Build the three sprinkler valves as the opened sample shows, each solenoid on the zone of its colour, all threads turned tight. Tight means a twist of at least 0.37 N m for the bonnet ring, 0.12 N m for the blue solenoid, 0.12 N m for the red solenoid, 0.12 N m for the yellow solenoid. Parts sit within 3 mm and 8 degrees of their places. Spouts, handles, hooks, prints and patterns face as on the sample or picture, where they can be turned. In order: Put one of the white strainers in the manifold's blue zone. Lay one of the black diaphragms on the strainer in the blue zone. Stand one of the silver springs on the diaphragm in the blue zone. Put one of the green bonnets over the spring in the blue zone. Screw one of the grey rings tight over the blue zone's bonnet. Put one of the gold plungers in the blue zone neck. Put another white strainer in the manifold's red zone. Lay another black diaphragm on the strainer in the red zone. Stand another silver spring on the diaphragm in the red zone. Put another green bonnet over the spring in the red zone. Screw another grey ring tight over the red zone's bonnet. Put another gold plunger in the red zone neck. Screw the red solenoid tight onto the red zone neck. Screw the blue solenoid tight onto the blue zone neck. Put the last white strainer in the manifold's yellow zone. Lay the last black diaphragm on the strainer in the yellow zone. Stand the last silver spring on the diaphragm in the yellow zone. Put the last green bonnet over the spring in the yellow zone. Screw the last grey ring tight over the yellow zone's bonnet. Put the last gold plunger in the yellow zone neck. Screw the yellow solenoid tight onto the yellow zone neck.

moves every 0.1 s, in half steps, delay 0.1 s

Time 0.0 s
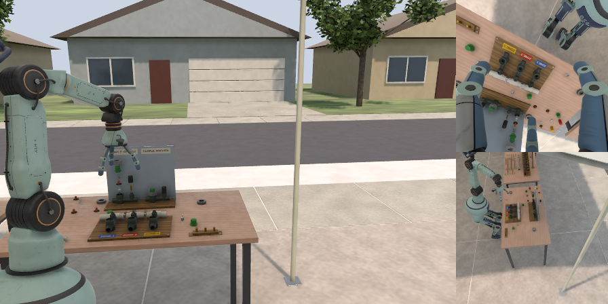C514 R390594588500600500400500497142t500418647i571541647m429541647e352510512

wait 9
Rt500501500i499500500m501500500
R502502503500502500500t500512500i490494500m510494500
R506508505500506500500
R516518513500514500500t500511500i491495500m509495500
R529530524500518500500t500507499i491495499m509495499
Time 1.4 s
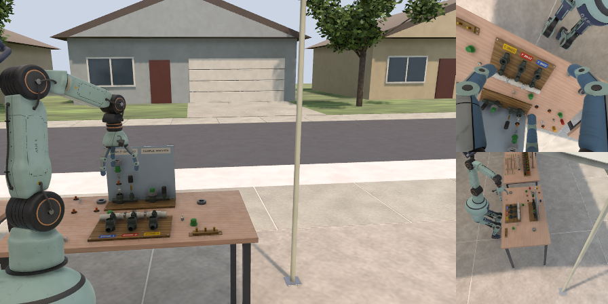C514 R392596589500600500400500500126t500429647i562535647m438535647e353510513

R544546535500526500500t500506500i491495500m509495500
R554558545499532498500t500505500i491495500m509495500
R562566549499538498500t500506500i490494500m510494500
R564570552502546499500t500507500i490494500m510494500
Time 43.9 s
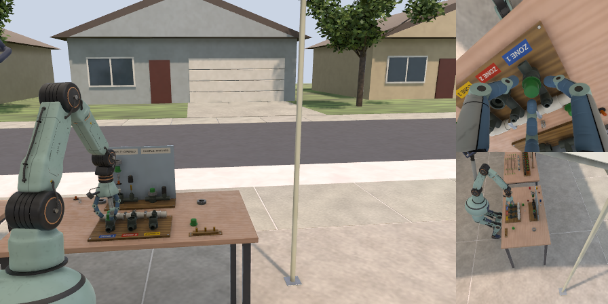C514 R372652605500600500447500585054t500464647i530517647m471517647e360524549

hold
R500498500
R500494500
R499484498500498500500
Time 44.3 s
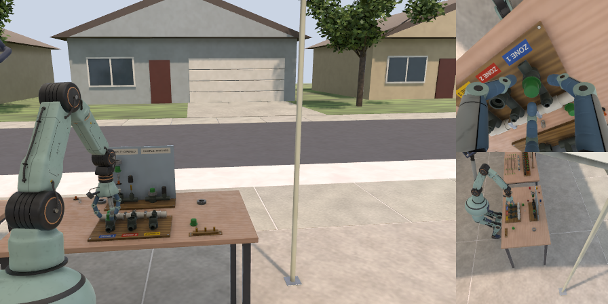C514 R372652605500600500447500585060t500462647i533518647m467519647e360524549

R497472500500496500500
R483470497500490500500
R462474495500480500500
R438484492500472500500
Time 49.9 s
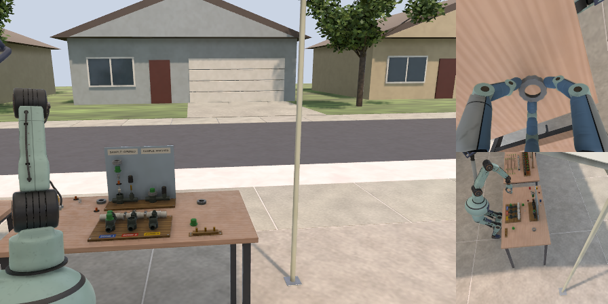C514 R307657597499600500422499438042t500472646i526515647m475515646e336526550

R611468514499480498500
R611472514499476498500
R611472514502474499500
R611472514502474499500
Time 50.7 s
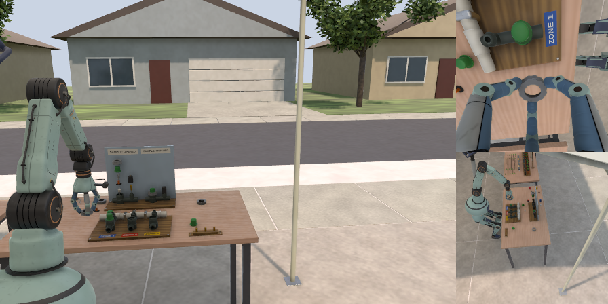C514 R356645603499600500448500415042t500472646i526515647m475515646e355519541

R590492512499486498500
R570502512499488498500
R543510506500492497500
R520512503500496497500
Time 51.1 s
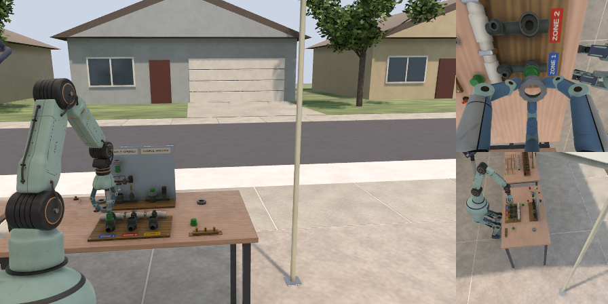C514 R371644605499600500455499411042t500472646i526515647m475515646e359520543

R503508500
R500504500
hold
hold
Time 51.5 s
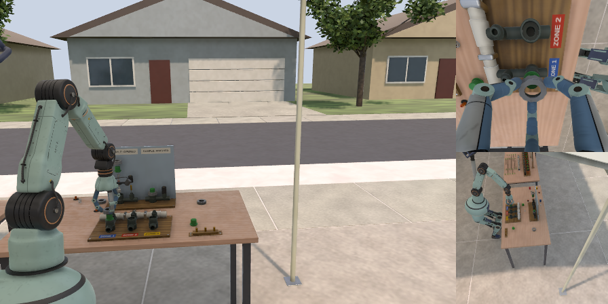C514 R373646605500600500456500410042t500472646i526515647m475515646e359521544

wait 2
R498502501
R500506503
R500512503
R500518500
R500522500
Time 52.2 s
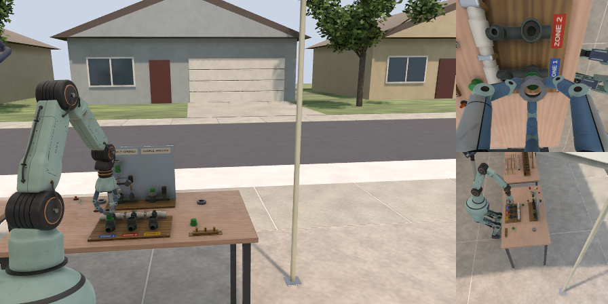C514 R372648605500600500456500410042t500472646i526515647m475515646e360522546

R500524500
R500522500
R500520500
R500514500
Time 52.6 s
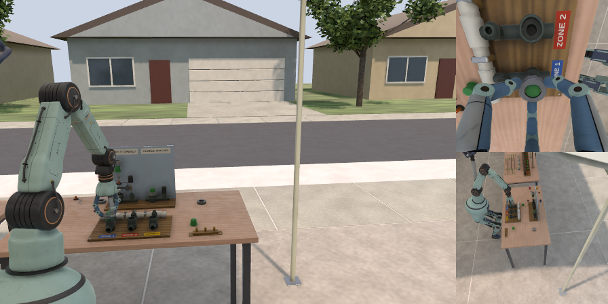C514 R372652605500600500456500410042t500472646i526515647m475515646e360524549

R500506500
hold
R498500501
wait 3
R500500500500510500500
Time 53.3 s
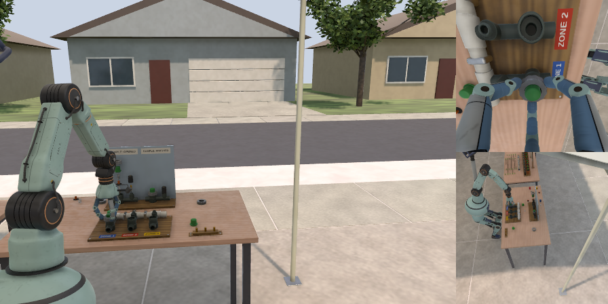C514 R372654605500600500456500410042t500473646i526515647m475515646e360525550

R500500500500524500500
R500502500500544500500
R500502500500564500500
R500502500500582500500
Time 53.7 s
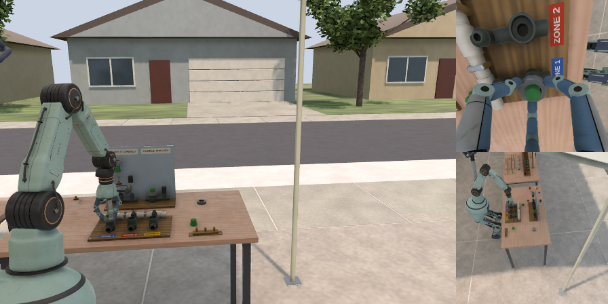C514 R373654605500600500434500424042t500472646i526515647m475515646e360525550

R500502500502594499500
R500502500502600499500
R500502500500604500500
R500502500500604500500
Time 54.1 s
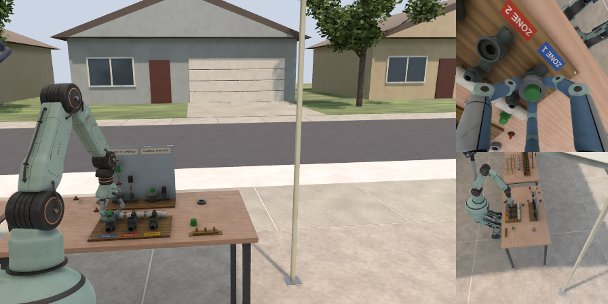C514 R373654605500600500403500476042t500472646i526514647m476515646e360524550

R499502498500604500500t500513496i481491492m516491493
R499502498500604500500
R499502498500602500500
R499502498500602500500
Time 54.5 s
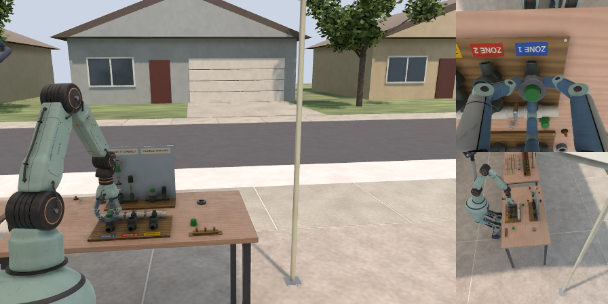C514 R373655605500600500420500560042t500471647i526514646m475514646e360524550

R499502498500604500500
R497502500500602500500
R497502500500604500500
R498502501500604500500
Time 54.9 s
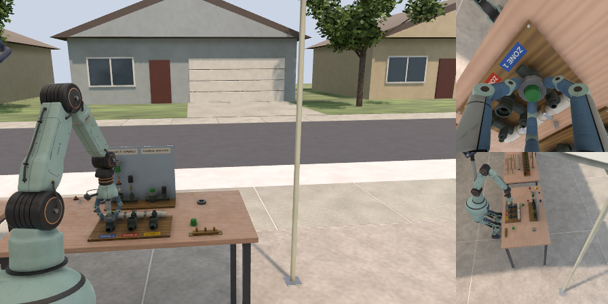C514 R373655605500600500485500599042t500472647i525515646m475514646e360524550

R498502501500602500500
R498502501501604502500
R498502501501604502500
R498502501500604500500
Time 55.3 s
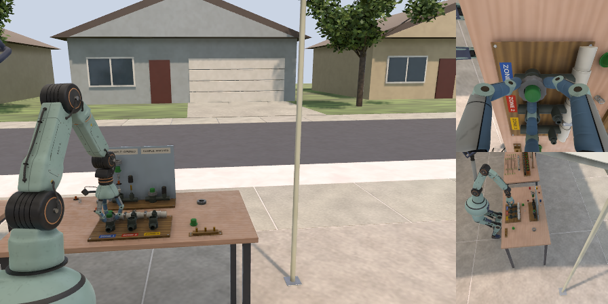C514 R372655605500600500560500580042t500472646i525515646m475514646e360524550

R498502501500602500500
R498502501500602500500
R498502501500602500500
R498502501500602500500
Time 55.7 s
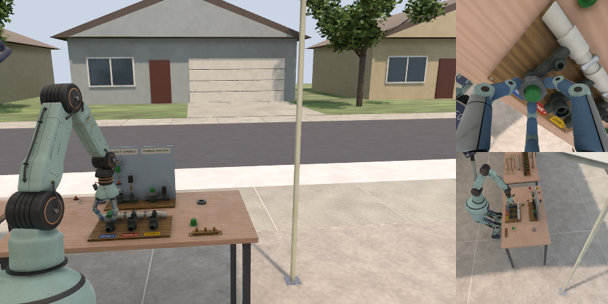C514 R372655605500600500599500515042t500472646i525515646m474515646e360525550

R498502501502602499500
R498502501502604499500
R498502501500604500500
R500502503500604500500
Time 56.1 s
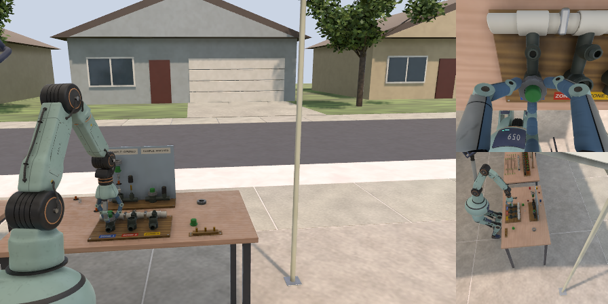C514 R372655605500600500586500449042t500473646i526516646m475515646e360525550

R500502503500600500500
R498502501500588500500
R500502500500576500500
R500502500500558500500
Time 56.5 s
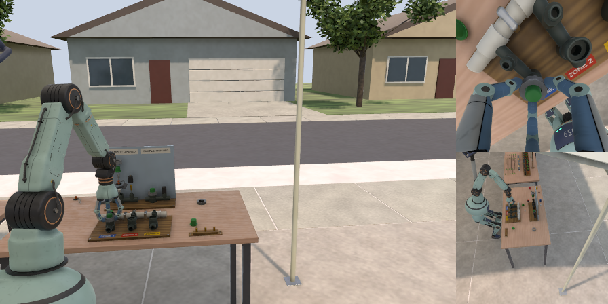C514 R372655605500600500523500403042t500473646i526516646m475515646e360525550

R500500500500540500500
R500500500500520500500
hold
hold
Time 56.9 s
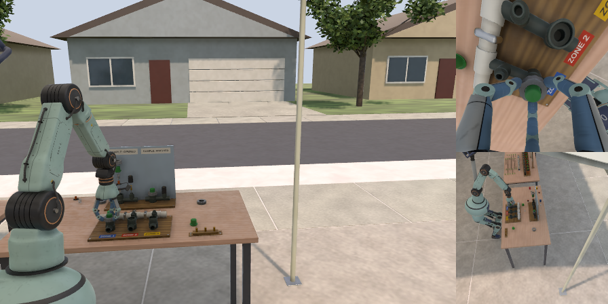C514 R372655605499600500498500400042t500473646i526515646m475515646e360525550

R498502501499496498500t500509497i486493495m512492495
R498502501499490498500t500503499i495497499m504497499
R500500500500476500500t500499500i501500500m499501500
R500502500500456500500t500497500i503501500m498502500
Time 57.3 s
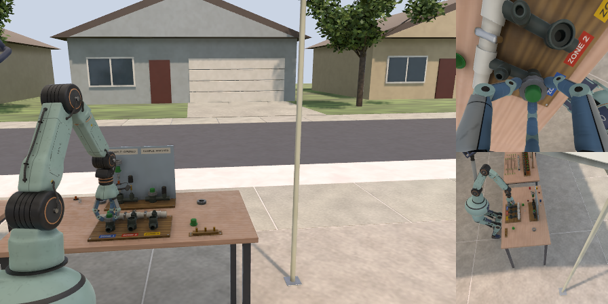C514 R372655605500600500501500400043t500473646i526516647m475515646e360525551

R500502500500428500500t500495500i504502500m496503500
R498502501500406500500t500491500i507503500m494504500
R500500500500394500500i504502500
R500500500500394500500t500496500i502501500m497501500
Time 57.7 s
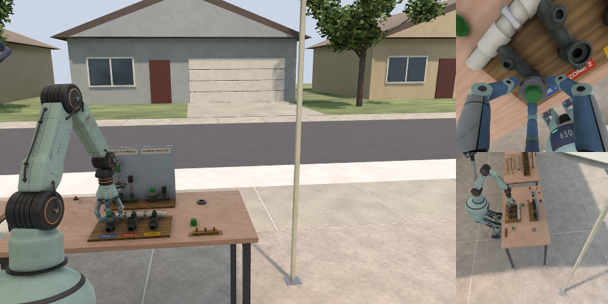C514 R372655605500600500550500413052t500467647i530518647m471518647e360525551

R500500500498392501500
R500500500498392501500m500499500
R500500500501394502500
R500500500501394502500
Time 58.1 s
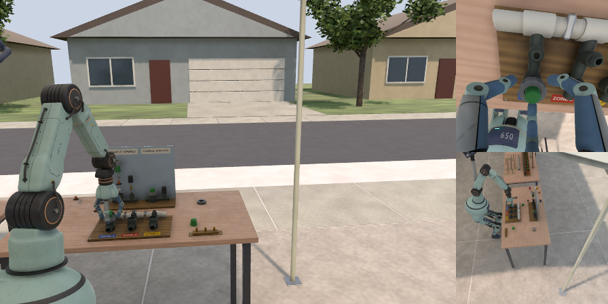C514 R372655605500600500599500487059t500463647i533519647m468519647e360525551

R502500499500394500500
R500500500500392500500
R500500500500392500500
R500500500500392500500
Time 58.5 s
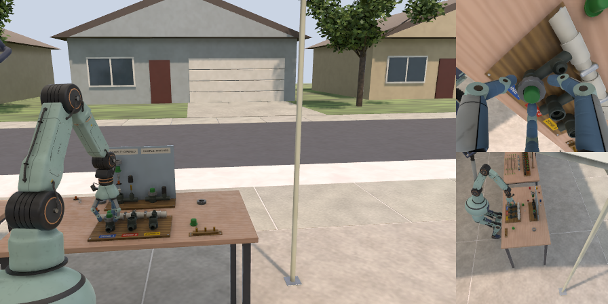C514 R372655605500600500584500554059t500463647i532519647m468519647e360525550

R500500500500394500500
R500500500500394500500
R500500500500392500500
R500500500499394498500
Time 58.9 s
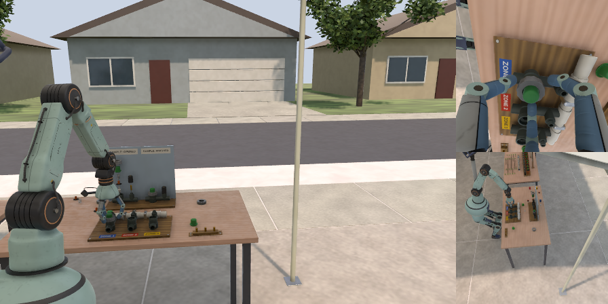C514 R372655605500600501509500600059t500463647i532519647m468519647e360525550

R500500500499392498500
R500500500498394501500
R500500500498396501500
R500500500500396500500
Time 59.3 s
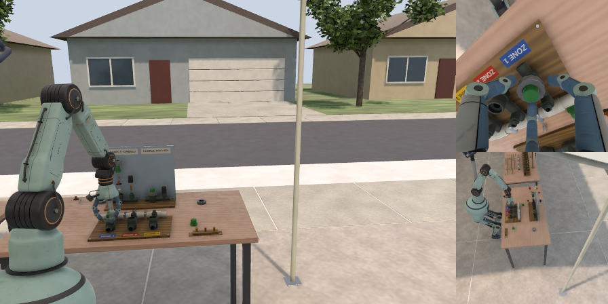C514 R372655605500600500434500575059t500463647i532519647m468519647e360525551

R500500500500392500500
R500500500500392500500
R502500499500394500500
R500500497500394500500
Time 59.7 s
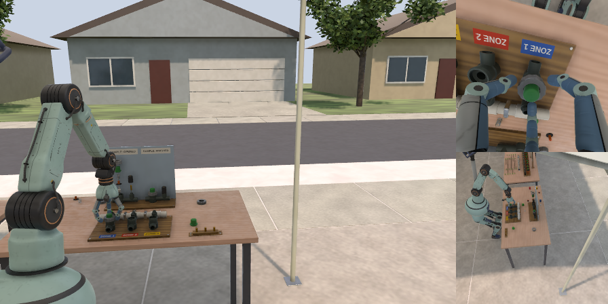C514 R372655605500600500401500513059t500463647i532519647m468519647e360525551

R499500498500394500500
R498500501500396500500
R500500500500406500500
R500500500500422500500
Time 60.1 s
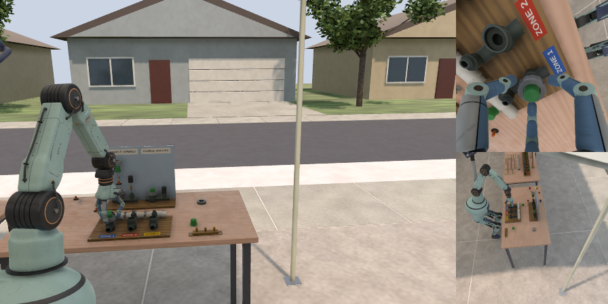C514 R372655605500600500427500432059t500463647i532519647m468519647e360525550

R500500500500442500500
R500500500500462500500
R500500500500480500500
hold
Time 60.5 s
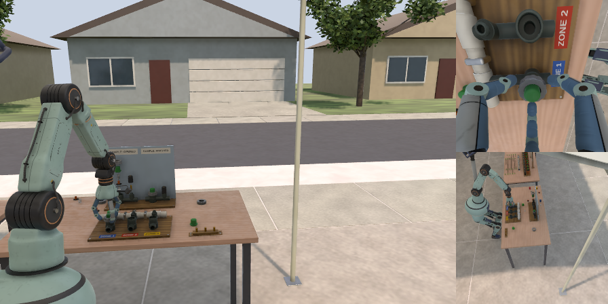C514 R372655605500600500458500409059t500463647i532519647m468519647e360525550

hold
R500500500500504500500t500505500i496497500m504497500
R500500500500506500500
R500500500500508500500t500505500i495497500m504497500
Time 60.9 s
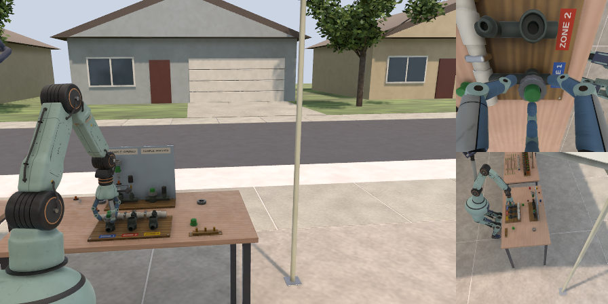C514 R372655605500600500458500409057t500464647i532519647m468518647e360525550

R500500500500512500500t500505500i495497500m504498500
R500500500500526500500t500505500i495497500m504498500
R500500500500540500500t500505500i499500500m504498500
R500500500500552500500t500499500m504498500
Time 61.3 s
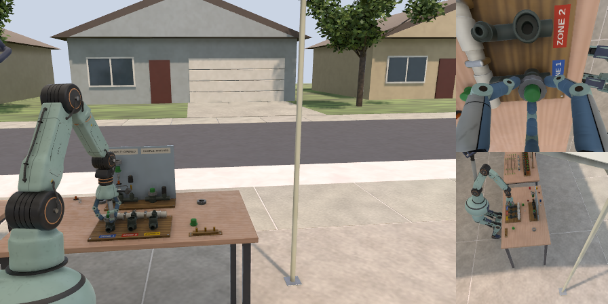C514 R372655605500600500448500415046t500470647i528515647m473515647e360525550

R500500500500562500500t500502499i497499499m501499499
R500502500500578500500t500507497i489495496m507496497
R500502500500594500500t500513496i483491494m513493495
R500500500500602500500t500515495i481490492m516491493
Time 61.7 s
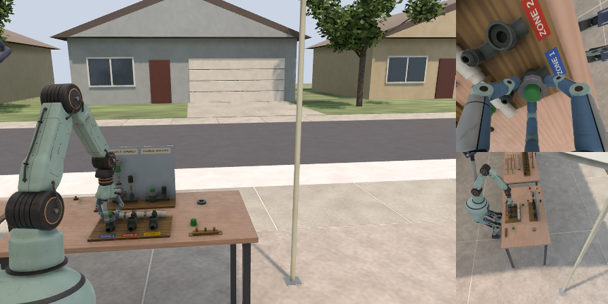C514 R372655605500600500410500456044t500470646i527515647m475514646e360525551

R499500498500602500500
R499500498500602500500
R499500498500602500500
R497500500500602500500i483490493
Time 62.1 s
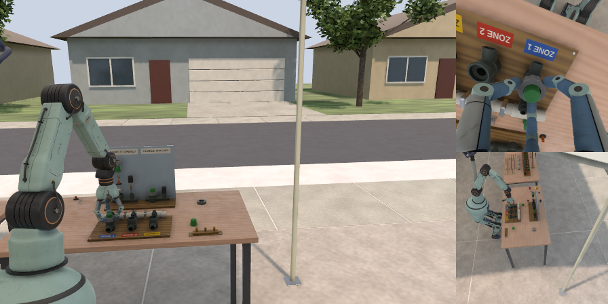C514 R373655605500600500405500532042t500471646i526514646m475514646e360525551

R497500500500602500500
R497500500500600500500
R497500500500600500500
R498500501500600500500
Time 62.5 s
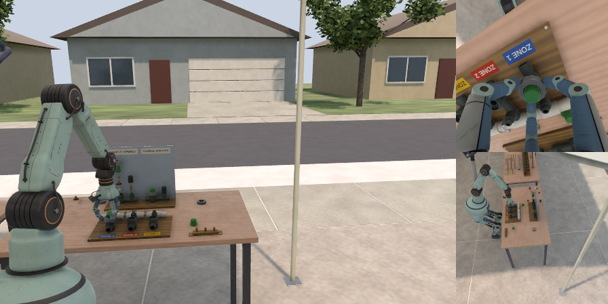C514 R373655605500600500446500584042t500471647i526514646m475513646e360525551

R498500501500602500500
R497500500500602500500
R498500501502602499500
R498500501502600499500
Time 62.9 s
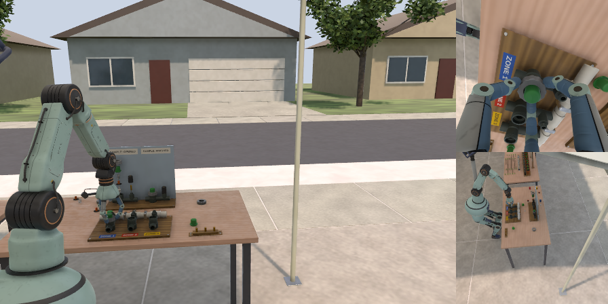C514 R373656605500600499529500596042t500471646i525515646m475513646e360525551

R498498501501600502500
R498500501501600502500
R497500502502602499500t500514495i484489493m517492493
R497498502502604499500
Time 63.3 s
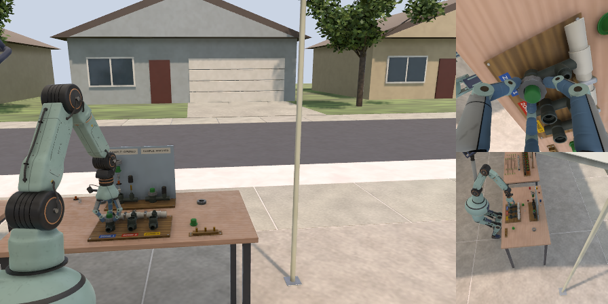C514 R373656605500600500582500558042t500471646i525515646m475514646e361525551

R500500503500602500500
R500500503500602500500
R500500503500602500500
R500500503502600499500
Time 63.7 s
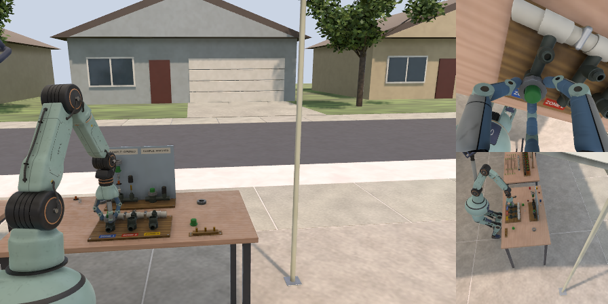C514 R372656605500600500599500483042t500472646i526515646m475514646e360525551

R500500503502602499500
R500500503500600500500
R501500502500598500500
R500500500500590500500
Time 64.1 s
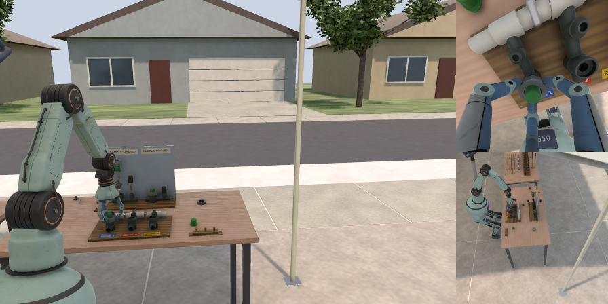C514 R372656605500600500551500414042t500472646i526515646m475515646e360525551

R500500500500576500500
R500500500500558500500
R500498500500538500500
R500498500500520500500
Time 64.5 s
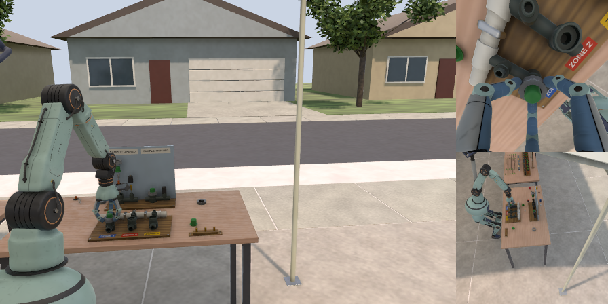C514 R372656605500600500503500400042t500472646i527514647m476515646e360525551

hold
hold
hold
hold
R500500500500496500500t500507498i491494497m508495497
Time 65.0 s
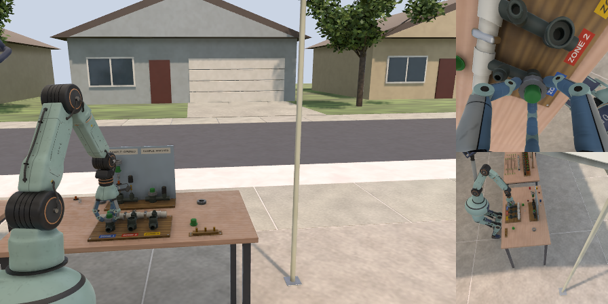C514 R372656605500600500497500400042t500472646i527514647m476515646e360525551

R500500500500490500500t500501500i499500500m501500500
R500498500500476500500t500498500i502501500m498501500
R500500500500458500500t500496500i504501500m497502500
R500500500500428500500t500492500i506503500m494504500
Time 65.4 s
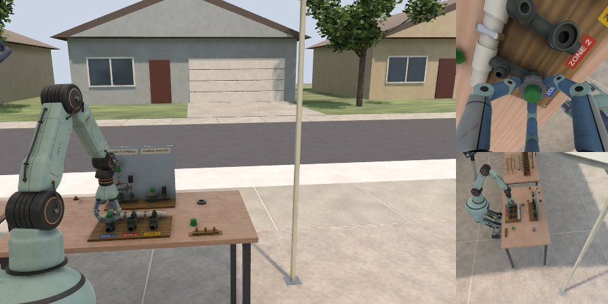C514 R372656605500600500511500401046t500470647i528516647m474515646e360525551

R500500500500406500500t500493500m494504500
R500500500500394500500i502502500m496502500
R500500500500392500500t500499500
R500500500500392500500
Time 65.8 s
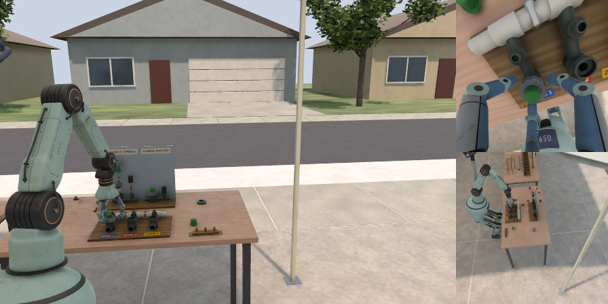C514 R372656605500600500573500432059t500463647i533518647m468519646e360525551

R500500500500394500500
R500500500500394500500
R500500500500394500500
R500500500498392501500
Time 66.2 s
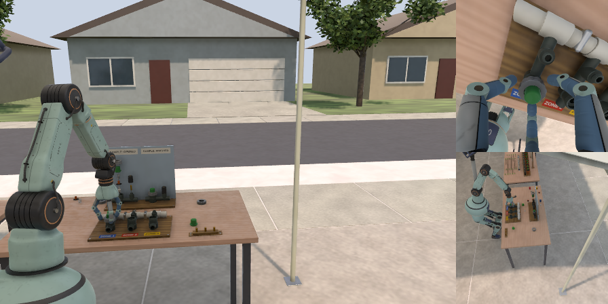C514 R372656605500600500600500506058t500463647i533519647m468518646e360525551

R500500500498394501500
R500500500500394500500
R500500500500392500500
R500500500500392500500
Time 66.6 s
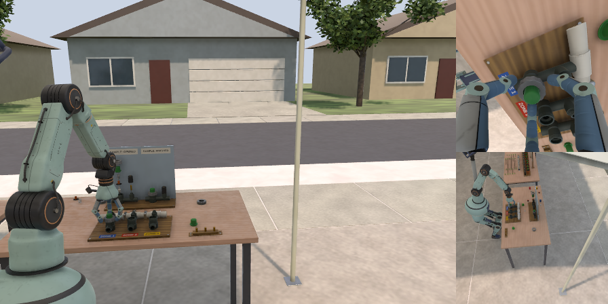C514 R372656605500600500564500577058t500463647i533519647m468518646e360525551

R500500500500394500500
R500500500500392500500
R500500500500394500500
R500500500500394500500
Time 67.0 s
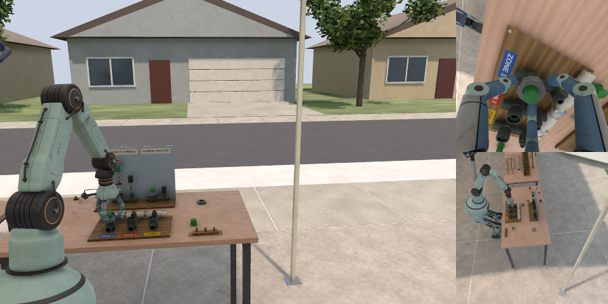C514 R372656605500600500488500599058t500463647i533519647m468518646e360525551

R500500500500394500500
R500500500500392500500
R500500500500392500500
R500500500500394500500
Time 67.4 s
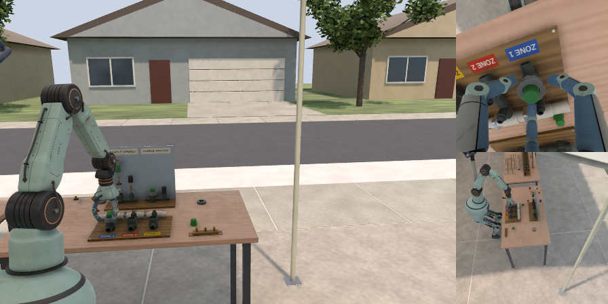C514 R372656605500600500420500560058t500463647i533519647m468518646e360525551

R500500500500394500500
R500500500499394498500
R500500500499394498500
R500500500500392500500
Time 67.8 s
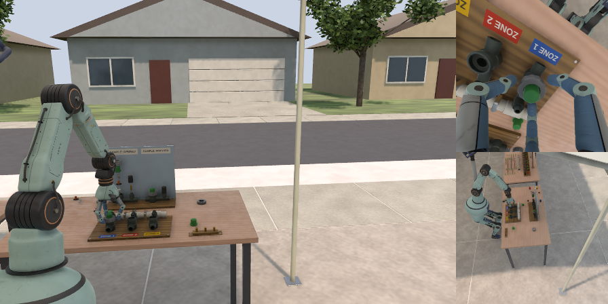C514 R372656605500600500401500483058t500463647i533519647m468518646e360525551

R500500500500396500500
R500500500500408500500
R500500500500422500500
R500500500500442500500
